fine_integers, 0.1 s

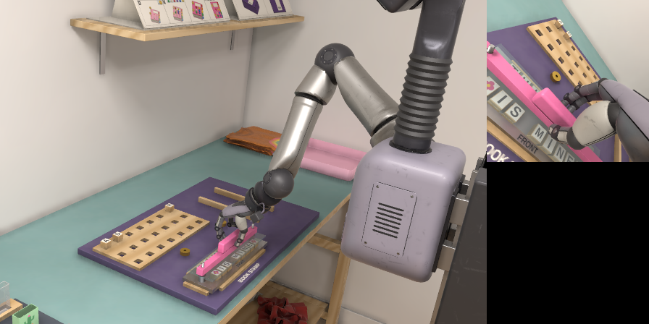R 427 -123 84, 0 0 -100, 100 -2 0, 24, tips 13 22 104, 20 58 105, 5 58 105, -8 35 50. Base. Camera -90 898 726, 41 -84 -36, -87 -48 11
42667,-12315,8449,22408,21993,-76,2384,1310,2166,10357,2017,5803,10489,529,5817,10459,-829,3478,5027,0,0,0

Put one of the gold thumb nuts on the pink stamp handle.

42718,-12310,8884,22408,21991,-75,2613,1313,2037,10456,2015,5857,10538,528,5872,10508,-829,3381,5468,-14,-7,2
